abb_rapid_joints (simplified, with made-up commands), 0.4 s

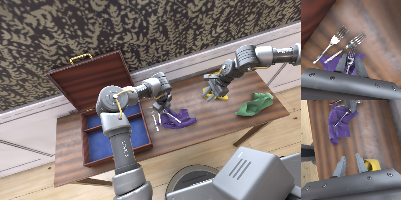R joints 106 38 -110 111 -51 15 77, 505 -151 101, 0 42 -91, 100 -1 0, 30. L joints 103 6 -120 88 -61 14 25, 547 82 21, 0 0 -100, 54 -84 0, 27. Torso joints 609. Base. Camera 128 145 883, 51 -1 -86, -26 -95 -15
T_ROB_R: MoveAbsJ [105.8,37.7,-110.0,110.7,-51.5,14.9,77.2], v10, fine, tool0;
T_ROB_R: g_MoveTo 30.4;
T_ROB_L: MoveAbsJ [103.2,6.2,-120.5,88.2,-61.1,14.0,24.9], v10, fine, tool0;
T_ROB_L: g_MoveTo 26.6;
Set_torso [608.7];
Set_base [0.0,0.0,0.0];

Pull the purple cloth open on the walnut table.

T_ROB_R: MoveAbsJ [105.8,37.6,-110.0,110.6,-51.5,14.9,77.2], v10, fine, tool0;
T_ROB_L: MoveAbsJ [102.6,6.1,-120.7,87.8,-60.8,13.6,24.7], v10, fine, tool0;
